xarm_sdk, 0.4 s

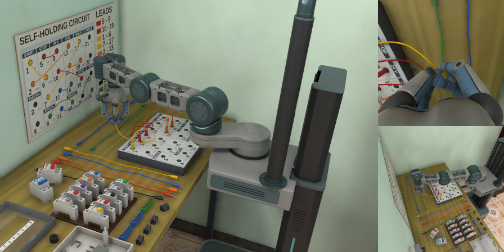R 662 -86 18, -4 7 -100, 55 -83 -8, 0, tips 0 28 121, 9 0 156, 0 36 156, -11 0 157. Base. Camera -162 1314 870, 29 -83 -47, -93 -36 6
arm.set_servo_cartesian([662.1, -85.6, 18.2, -175.4, -0.2, 33.3])
arm.set_gripper_position(0)
arm.move_thumb(0.0, 28.0, 121.0)
arm.move_index(9.4, 0.0, 156.4)
arm.move_middle(0.0, 35.6, 156.4)
arm.move_ring(-10.6, 0.0, 157.1)
base.move(0.0, 0.0, 0.0)

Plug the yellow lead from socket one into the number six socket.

arm.set_servo_cartesian([632.3, -75.3, 108.0, -178.9, 0.0, 33.4])
arm.move_thumb(0.0, 28.4, 120.5)
arm.move_index(-4.6, 0.0, 148.7)
arm.move_middle(0.0, 41.3, 158.1)
arm.move_ring(1.9, 0.0, 150.3)
